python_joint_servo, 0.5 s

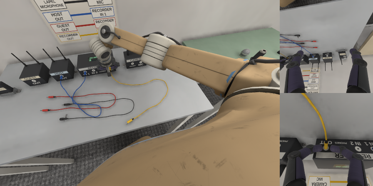R joints 73 -6 -53 34 -62 -58 25, 595 -109 45, 43 -11 -90, 26 97 1, 18, tips 0 -18 130, 0 17 131. L joints 96 80 -74 116 -80 2 17, 410 422 198, 47 -17 -87, 35 94 0, 126, tips 0 75 146, 0 -74 147. Torso joints 520. Base. Head -29 57. Camera 81 -31 525, 47 -27 -84, -49 -87 0
right.servo_j([1.267, -0.104, -0.933, 0.587, -1.080, -1.013, 0.428])
right.gripper.move(0.018)
right.move_thumb(0.000, -0.018, 0.130)
right.move_index(0.000, 0.017, 0.131)
left.servo_j([1.675, 1.404, -1.285, 2.033, -1.394, 0.030, 0.300])
left.gripper.move(0.126)
left.move_thumb(0.000, 0.075, 0.146)
left.move_index(0.000, -0.074, 0.147)
torso.move(0.520)
base.move(0.000, 0.000, 0.000)
head.move(-0.514, 0.999)

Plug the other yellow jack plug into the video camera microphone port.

right.servo_j([1.221, -0.004, -0.898, 0.975, -1.473, -1.033, 0.693])
left.servo_j([1.678, 1.403, -1.284, 2.032, -1.397, 0.031, 0.301])
torso.move(0.519)
